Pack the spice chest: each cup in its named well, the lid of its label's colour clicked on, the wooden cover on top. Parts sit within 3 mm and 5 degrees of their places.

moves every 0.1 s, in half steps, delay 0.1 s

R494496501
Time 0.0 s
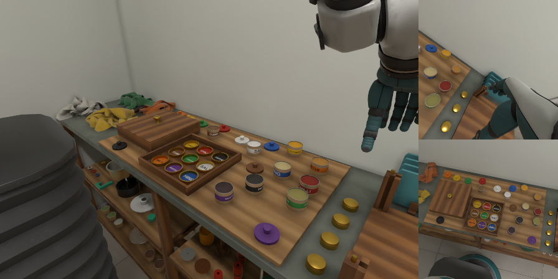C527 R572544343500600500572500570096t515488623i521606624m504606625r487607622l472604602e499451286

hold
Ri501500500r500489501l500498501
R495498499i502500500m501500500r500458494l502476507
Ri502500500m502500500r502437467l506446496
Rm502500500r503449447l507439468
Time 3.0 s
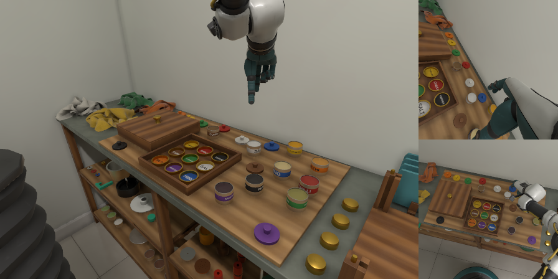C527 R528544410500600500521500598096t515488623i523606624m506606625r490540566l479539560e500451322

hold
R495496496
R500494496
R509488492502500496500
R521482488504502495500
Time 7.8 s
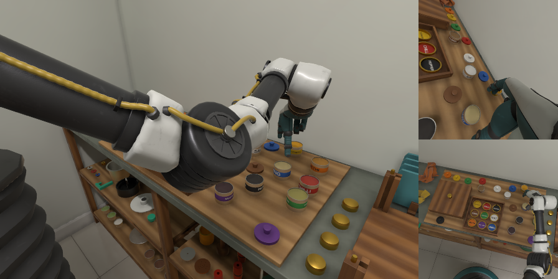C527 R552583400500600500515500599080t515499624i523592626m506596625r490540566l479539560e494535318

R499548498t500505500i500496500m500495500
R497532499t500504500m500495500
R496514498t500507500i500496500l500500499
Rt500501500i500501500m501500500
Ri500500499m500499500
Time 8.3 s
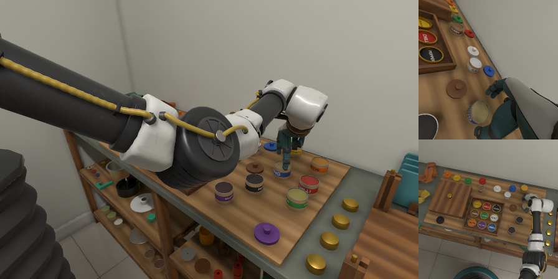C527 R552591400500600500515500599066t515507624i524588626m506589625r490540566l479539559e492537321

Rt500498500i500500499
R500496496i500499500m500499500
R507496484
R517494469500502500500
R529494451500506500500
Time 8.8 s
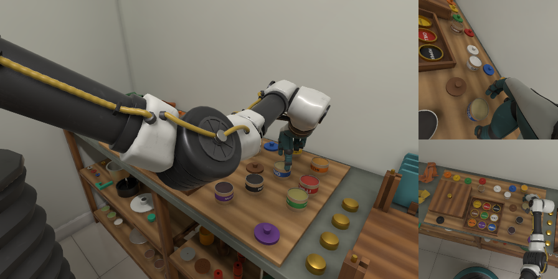C527 R554591397500600500516500599067t515506624i524588625m506588625r490540566l479539559e494536319

R538496439500506500500
R539496436500506500500
R536496442500506500500
R524494458500504500500
R515494470
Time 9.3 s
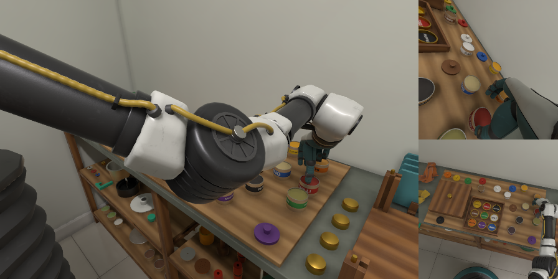C527 R564591382499600500521500598067t515506624i524587625m506588625r490540566l479539559e499532309

R505496485500502500500
hold
hold
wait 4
R495496499
hold
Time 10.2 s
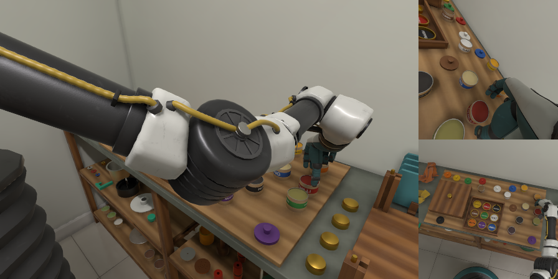C527 R565591381499600500521500598067t515506624i524587625m506588625r490540566l479539559e499531308

hold
hold
R496510498t500505500i500495500m500495500
R498524497
R497528499t500505500i500495500m500495500
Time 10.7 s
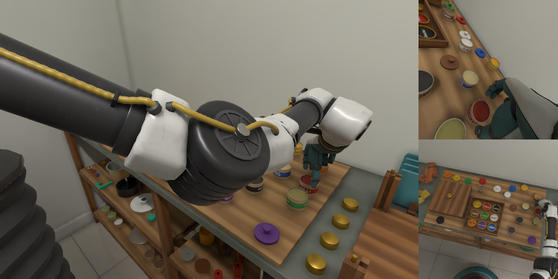C527 R565594381499600500521500598060t515509624i524584625m506584625r490540566l479539559e498532310

R497522499t500505500i500495500m500495500
R496516500i500495500m500495500
R496508498t500504500i500495500m500495500
Rt500504500i500495500m500495500
Rt500504500i500495500m500495500
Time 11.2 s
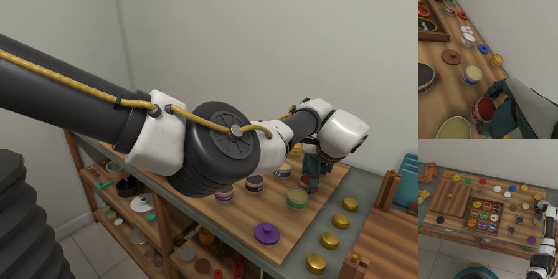C527 R565599381499600500521500598047t515515624i524577625m506576625r490540566l479539559e497533313

Rt500499500i501500500m500495500
Rt500501500i500499500m500499500
Rt500509499i499496499m500497499r500501499
Rt501518497i499492499m500494498r500500497l500500498
Rt501522496i499490498m500491497l501500497
Rr500500497
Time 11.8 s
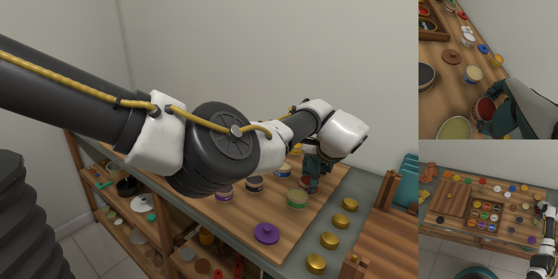C527 R565599381499600500521500598043t515517624i524575625m507574625r490540563l479539557e497533313

R495492499t502521496i499488498m499489497r500500497l501501497
R494478501r500500497
R489462504r500500497l500500498
R472454516502496499500i499489498m500490497r500500497l500500498
R453454530500492500500
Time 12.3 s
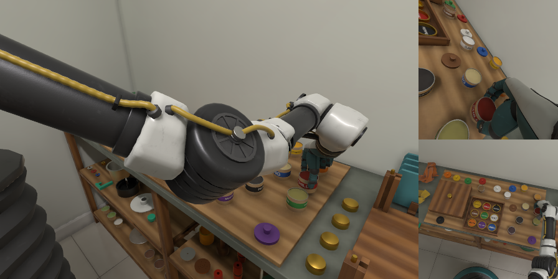C527 R562592384500600500520500598043t515516624i524575625m506574625r490540559l479540553e498533309

R434462545500490500500
R423470554500488500500r500501498l500501498
R417482560500488500500
R418488561500488500500
R418492561500488500500t501522496r499502499l500501499
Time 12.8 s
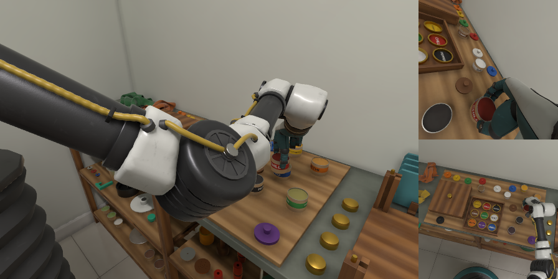C527 R542587399500600500509500600043t515516624i524575625m506574625r490541557l478541551e494539310

R417494560500488500500
R417496560501488502500
R417496560501486502500
R418496559500486500500
R418494559500488500500
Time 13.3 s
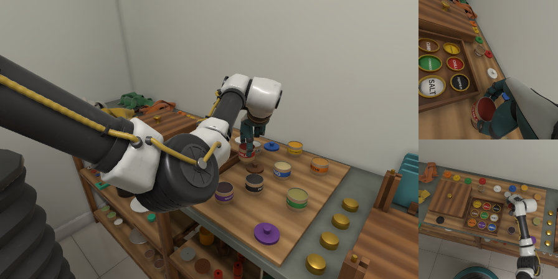C527 R520587415499600500497500600043t515516624i524575625m506574625r490542556l478541551e483547322

R418496559500488500500
R418498559502488499500
R417500560502488499500
R420500558500488500500
R428504551500490500500
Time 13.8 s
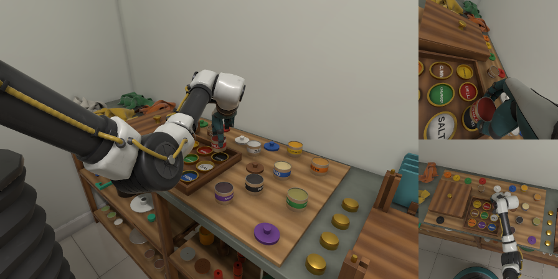C527 R499588431499600500486500599043t515516624i524575625m506574625r490542556l478541551e468550338

R442506540500492500500
R461510525500494500500
R477510513
R489506504502498499500
hold
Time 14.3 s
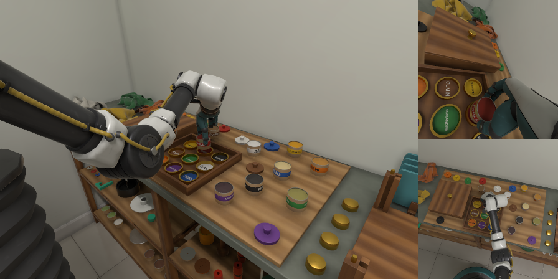C527 R492591437500600500482500598043t515516624i524575625m506574625r490542556l478541551e461550344

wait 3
R499496498
hold
R499496498
R499496498
hold
hold
R500500500
R503504501
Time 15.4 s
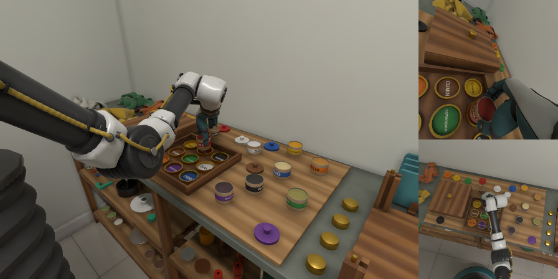C527 R493591437500600500482500598043t515516624i524575625m506574625r490542556l478541551e461550344

R503508501
R500510500
R497510499
R496510498t503522496i498489498r500501500
R498512497
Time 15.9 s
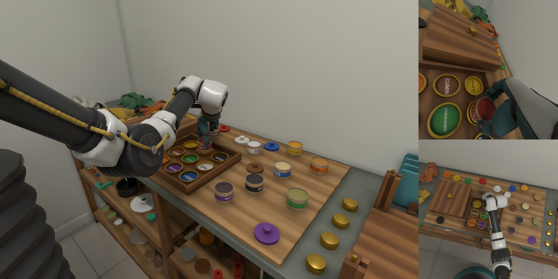C527 R493595437500600500482500598043t515516624i524575625m506574625r490543556l478541551e461550344

R499510498
R497504499
R497498499
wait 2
Rt500511498i500494499m500495499
R497496499t500499500i500499500m500499500
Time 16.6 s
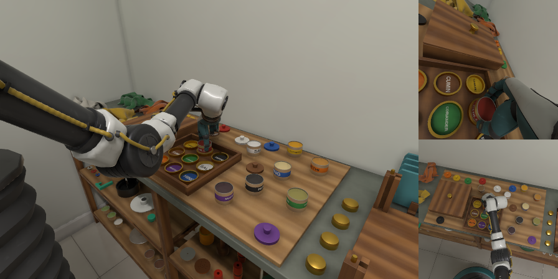C527 R493597437500600500482500598043t516516624i523575625m506574625r490543556l478541551e461550344

R497494499t500498500i500502500m500502500
R499490498t500496500i500504500m500504500
R498474497t500491500i500511500m500512500r500499502l500499501
R500460493t500490500i500511500m500513500r500498504l501498505
R515458473500502500500t500494500m500509500r500499503l500499504
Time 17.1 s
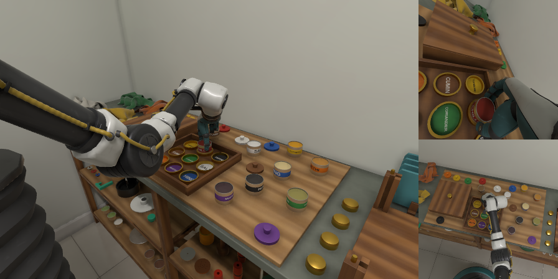C527 R493592437500600500482500598063t515507624i524585625m506584626r490542558l478540552e462550344

R533464449498504501500t500499500r500499506l500499503
R548474426498506501500l500499504
R555484415500506500500r500499505l501499504
R558490409500506500500r500500502
R556492410500506500500r500500502l501500502
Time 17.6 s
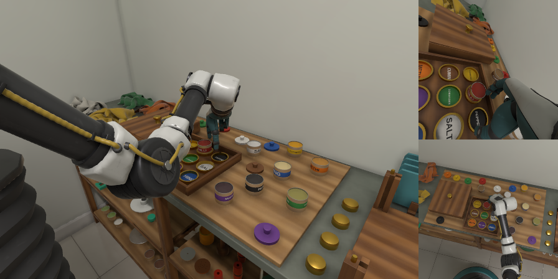C527 R506587418500600500487500599067t515506624i524588625m506588625r490540565l479539559e475552325

R556496410500506500500
R556498410500506500500
R557500411500506500500
R556502412500506500500
R550506423498506501500
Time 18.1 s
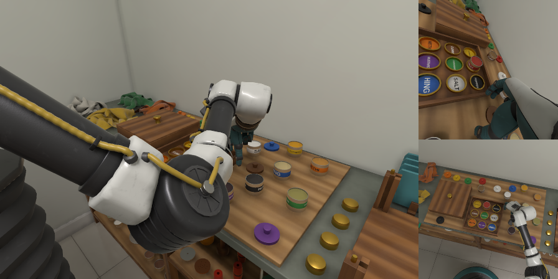C527 R520587397500600500492500600067t515506624i524588625m506588625r490541566l479539560e493541297

R538508439
R525510460500504500500
R516512475
R505508488
hold
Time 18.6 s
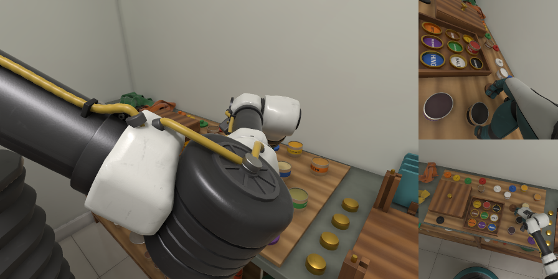C527 R528591384500600500496500600067t515506624i524588625m506588625r490541566l479539560e499531287

hold
hold
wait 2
R497498502
hold
R497498502
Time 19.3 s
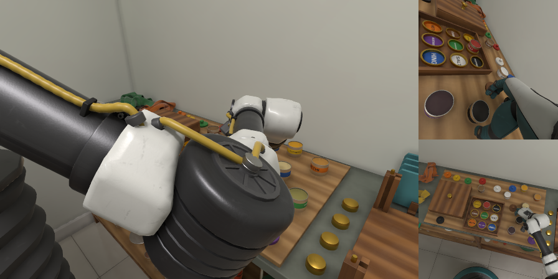C527 R528591384500600500495500600067t515506624i524588625m506588625r490541566l479539560e499532288

hold
hold
R500510500t500505500i500495500m500495500
R500524500
R499528498t500505500i500495500m500495500
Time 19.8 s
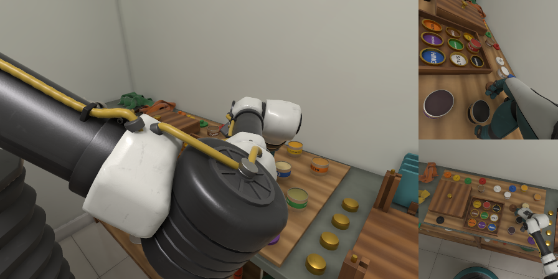C527 R528594384500600500495500600060t515509624i524584625m506584625r490541566l479539560e497534289

R497524499t500504500i500495500m500495500
R498516501t500504500i500495500m500495500
R498508501t500504500i500495500m500495500
R497502499t500504500i500495500m500495500
R497500499t500504500i500495500m500495500
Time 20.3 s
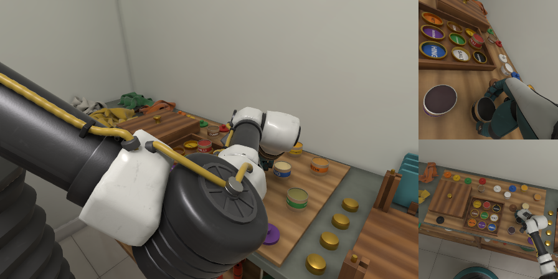C527 R528598385500600500495500600047t515515624i524577625m506576626r490541566l479539560e495538290

Rt500504500i500495500m500495500
Rt500501500i500499500m500499500
Rt500509499i500497500m500497499r500500499l500501499
Rt501517497i499494499m500494498r500500497l500500497
Rt501522496i499491498m500491497l501500497
Ri499490498r500500497l501500497
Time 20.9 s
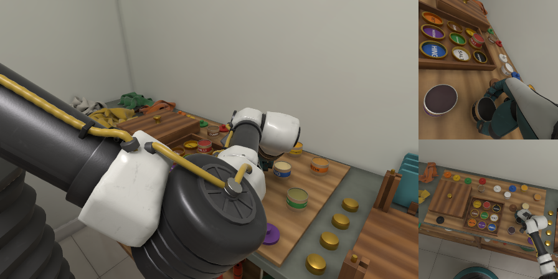C527 R528599384500600500495500600043t515517624i524575625m506574625r490540563l479539557e495538290

R497494499t502521496i499488498m500489497r500500497l501501497
R497478502
R494460506r500500497l500500498
R486448520l500500498
R475442540t502522496r500501497l500500498
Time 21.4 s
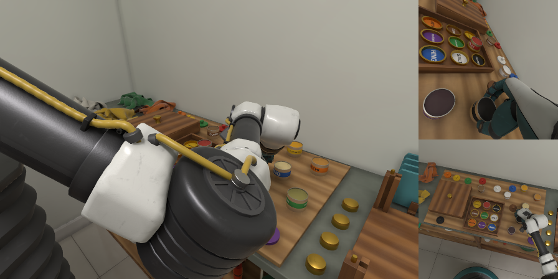C527 R527591387500600500495500600043t515516624i524574625m506574625r490540559l479540553e497535290

R461450564
R454464580
R447478588r500501498l500501499
R447488588
R446498591
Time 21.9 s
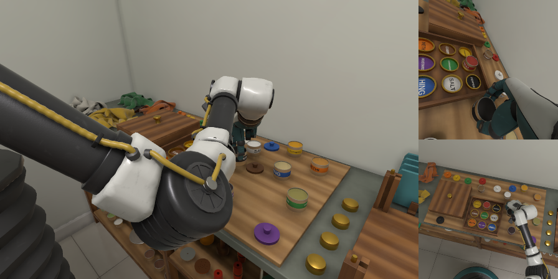C527 R516585406500600500496500600043t515516624i524574625m506574625r490542557l479541552e485548311

R449504587r499501499l500501499
R454512573
R463518556
R478522534
R487518514
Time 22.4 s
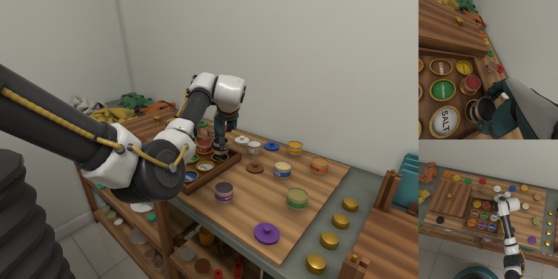C527 R506589424500600499495501600043t515516624i524574625m506574625r490543556l478542551e471552332

R495510503
hold
hold
hold
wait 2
R498494497
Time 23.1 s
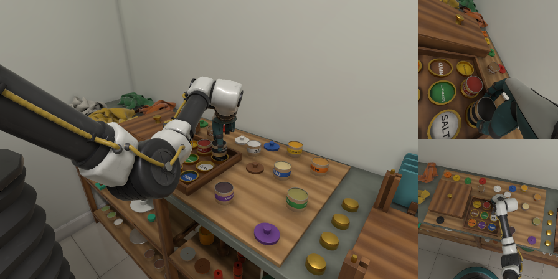C527 R505591425500600500495500600043t515516624i524574625m506574625r490543556l478542551e470552332

hold
hold
R499496498
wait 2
R499500498
R501506497
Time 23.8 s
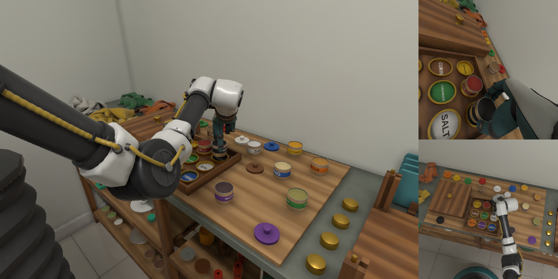C527 R506591425500600500496500600043t515516624i524574625m506574625r490543556l478542551e470552332

R501510497
R499512498
R497512499
R497510499t503522496i498489498
R497510499
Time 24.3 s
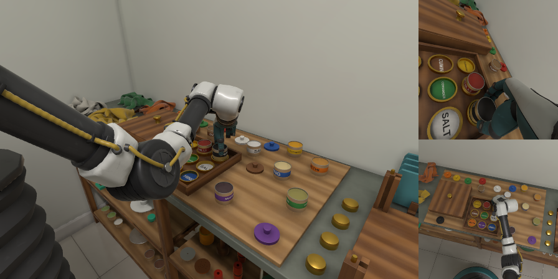C527 R506595425500600500495500600043t515516624i524574625m506574625r490543556l478542551e469552332

R499510498
hold
R496498498
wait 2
Rt501517497i499492498m500493498
R497496499t500506500i500497500m500497500
R499494498t500499500i500501500m500501500
R499490498t500497500i500503500m500503500
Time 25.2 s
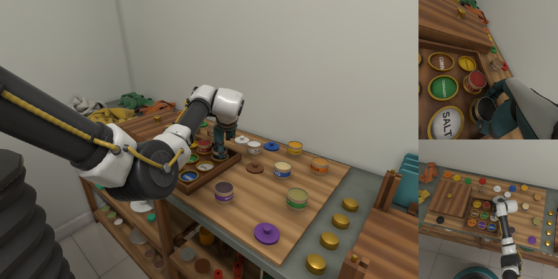C527 R506596425500600500495500600045t516515625i524575626m506574626r490543556l478542551e469552332

R499476498t500495500i500505500m500505500
R501460495t500488500i500513500m500514500r500500503l500499504
R516456475t499492500i500510500m500511500r500499504l500499503
R535462452r500498507l501498506
R553474432t499500500l500500503
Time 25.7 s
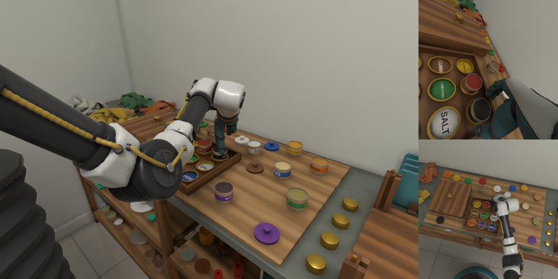C527 R509590421500600500496500600067t516505625i524587626m506587626r490542559l478540554e475551327

R563482422r500500503l500500503
R566490418r500500502l500500502
R564492419r500500502
R561494418
R563496417r500500501l501500501
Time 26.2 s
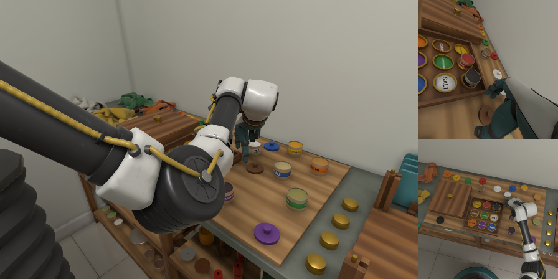C527 R526587401500600500495500600068t515505625i524588625m506588626r490541565l478540558e492542305

R564498419r500499501
R564498419
R566500418l500499501
R562502420
R554504430
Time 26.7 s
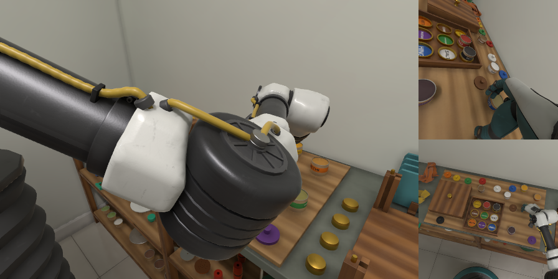C527 R545588377500600500495500600068t515505625i524588625m506588626r490540566l478539560e504522288

R543508443
R528512461
R515512478
R504506491
hold
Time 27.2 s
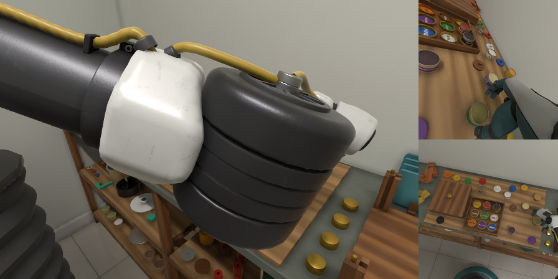C527 R553591368500600500495500600068t515505625i524588625m506588626r490540566l478539560e505518286

hold
hold
R497510499t500503500i500495500m500495500
R497524499
R497528499t500503500i500495500m500495500
R498524501t500503500i500495500m500495500
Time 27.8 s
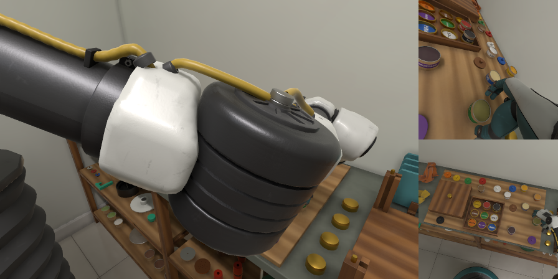C527 R553595368500600500495500600061t515508625i524584625m506584626r490540566l478539560e503523288

R496518500t500503500i500495500m500495500
R496510500t500503500i500495500m500495500
Rt500503500i500495500m500495500
Rt500503500i500495500m500494500
Rt500504500i500495500m500494500
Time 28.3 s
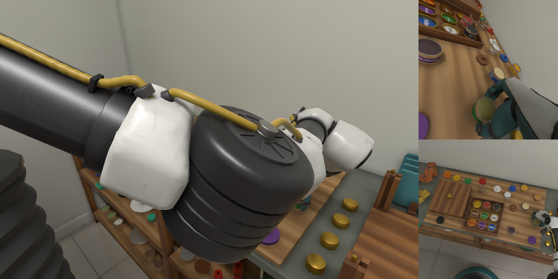C527 R553599368500600500495500600050t515512625i524576625m506576626r490540566l478539560e502526290

Rt500505500i500495500m500494500
Rt500501500i500499500m500499500
Rt500509499i500497499m500497498r500501499l501501499
Rt501517497i499493498m500493497r500500497l501501497
Rt501522496i499490498m500491497
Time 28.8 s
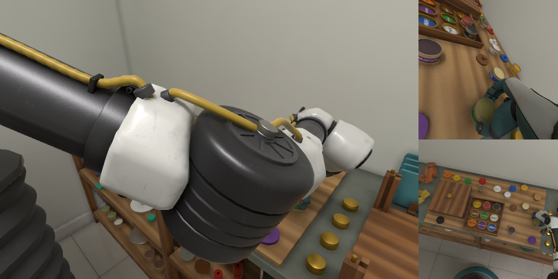C527 R553599368500600500495500600044t515514625i524573625m506573625r490540565l479539558e502526289

R496492500r500500497l501500497
R494478501t501521496i499488498m500488497r500500497l501500498
R490462503l500500498
R475454517r500500497l500500498
R453454534
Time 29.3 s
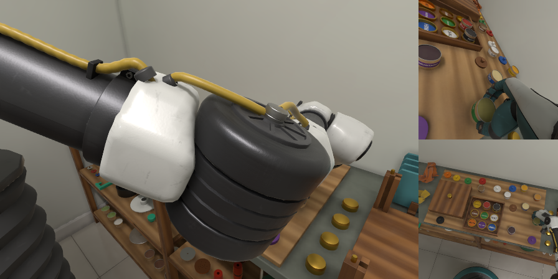C527 R549592371500600500495500600043t515514624i524572625m506572625r490540560l479540554e504521287

R433464548m500489497r500501497l500501498
R424472556
R419484560
R419488563r500501498l500501498
R418492561
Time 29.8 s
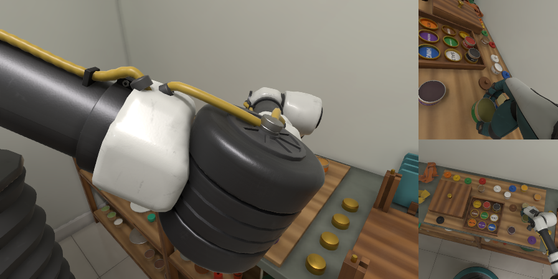C527 R529587386500600500496500600043t515514624i524572625m506572626r490541557l478541552e501528288

R418494561
R418496561r500502499
R419496563
R419498563
R418498561
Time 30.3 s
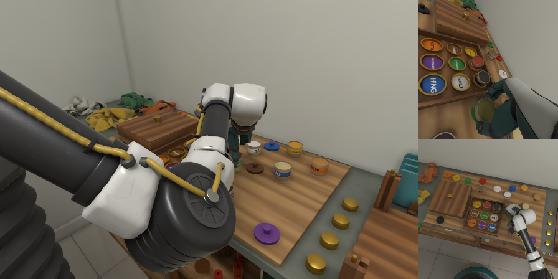C527 R510587401500600500496500600043t515514624i524572625m506572626r490543556l478541551e485549303

R418498561
R419498560
R419500560
R421502559
R431504552
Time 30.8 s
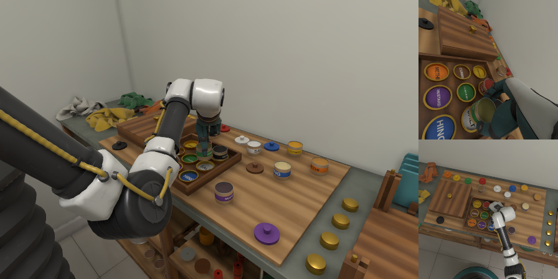C527 R489588418500600500496500600043t515514624i524572625m506572626r490543556l478541551e463560323

R442508540
R460510527
R476510514
R490504506
R496500500
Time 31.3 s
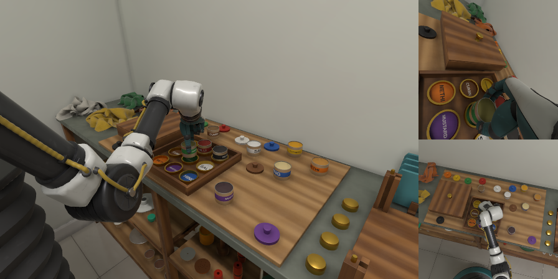C527 R480591425500600500496500600043t515514624i524572625m506572626r490543556l478541551e453561330

hold
Rt502522497i498489498
hold
R499500498
R502506499
R502510499
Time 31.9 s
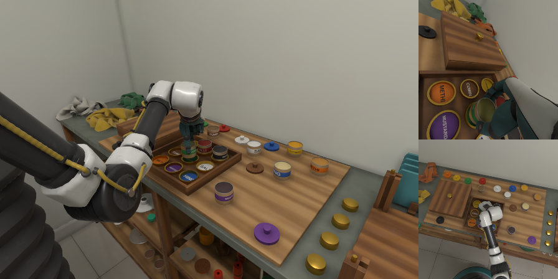C527 R480592425500600500495500600043t516514625i524572626m506572626r490543556l478541551e453561330

R501512497
R498510497
R496510498
R497510499
R499510498
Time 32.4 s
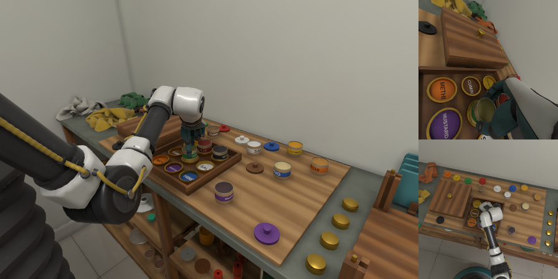C527 R481596425500600500495500600043t516514625i524572626m506572626r490543556l478541551e452562329

R499506498
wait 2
Rt501511499i499495499m500495499
R497496499t500499500i500499500m500499500
R497494499t500498500i500502500m500502500
R497490499t500496500i500504500m500504500
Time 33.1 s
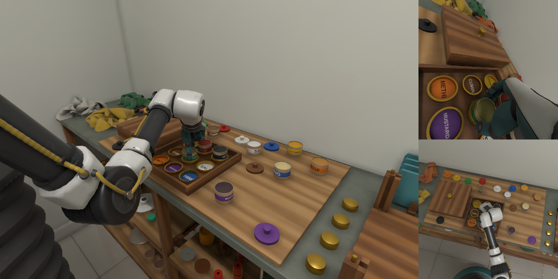C527 R481597425500600500495500600046t516512625i524573626m506572626r490543556l478541551e452562329

R499474498t500492500i500513500m500514500r500499502l500499501
R502460492500498500500t499489499i500514499m500516499r500497503l501497503
R516462468500488500500t499495499m500511499r500499505l501498505
R529474439500478500500t499500500i500504500r500499504
R543484418500472500500t500503500l500500502
